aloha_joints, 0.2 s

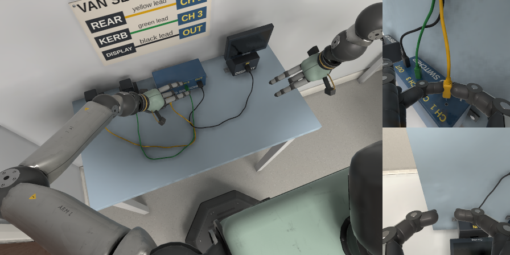R joints 115 69 -117 130 -74 -8 58, 461 -323 145, 26 0 -97, -2 100 0, 21, tips 0 -20 129, 23 102 129, 0 18 131, -23 102 129. L joints 78 49 -104 93 -27 12 49, 605 114 43, 25 -67 -70, 1 73 -69, 6, tips 0 15 128, 23 -84 143, 0 -10 131, -23 -77 145. Torso joints 720. Base. Camera 138 181 824, 39 -12 -91, -35 -94 -3
[1.367, 0.857, -1.810, 1.624, -0.474, 0.207, 0.862, 0.05, 0.000, 0.015, 0.128, 0.023, -0.084, 0.143, 0.000, -0.010, 0.131, -0.023, -0.077, 0.145, 2.010, 1.206, -2.040, 2.266, -1.289, -0.148, 1.009, 0.16, 0.000, -0.020, 0.129, 0.023, 0.102, 0.129, 0.000, 0.018, 0.131, -0.023, 0.102, 0.129, 0.720, 0.000, 0.000, 0.000]

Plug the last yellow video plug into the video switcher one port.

[1.385, 0.841, -1.835, 1.603, -0.460, 0.220, 0.870, 0.00, 0.000, 0.007, 0.124, 0.023, -0.089, 0.140, 0.000, 0.004, 0.122, -0.023, -0.076, 0.146, 2.010, 1.206, -2.040, 2.267, -1.289, -0.148, 1.009, 0.16, 0.000, -0.020, 0.129, 0.023, 0.102, 0.129, 0.000, 0.019, 0.131, -0.023, 0.102, 0.129, 0.720, 0.000, 0.000, 0.000]
